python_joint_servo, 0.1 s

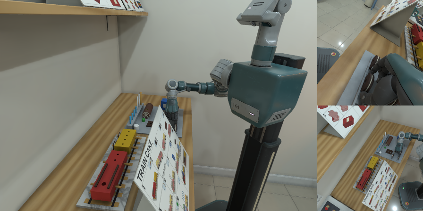R joints -52 34 55 119 96 -93 -69, 166 -378 36, -13 10 -99, 55 83 1, 25, tips 15 19 124, 15 74 125, 6 44 69, -10 40 61, -21 40 55. Torso joints 703. Base. Camera 707 475 615, -40 -81 -43, -90 43 3
arm.servo_j([-0.906, 0.586, 0.960, 2.078, 1.672, -1.627, -1.212])
arm.gripper.move(0.025)
arm.move_thumb(0.015, 0.019, 0.124)
arm.move_index(0.015, 0.074, 0.125)
arm.move_middle(0.006, 0.044, 0.069)
arm.move_ring(-0.010, 0.040, 0.061)
arm.move_little(-0.021, 0.040, 0.055)
torso.move(0.703)
base.move(0.000, 0.000, 0.000)

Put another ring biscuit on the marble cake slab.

arm.gripper.move(0.011)
arm.move_thumb(0.016, 0.031, 0.122)
arm.move_index(0.016, 0.062, 0.123)
arm.move_middle(0.006, 0.044, 0.066)
arm.move_ring(-0.010, 0.040, 0.058)
arm.move_little(-0.021, 0.040, 0.053)
base.move(0.000, 0.000, 0.001)
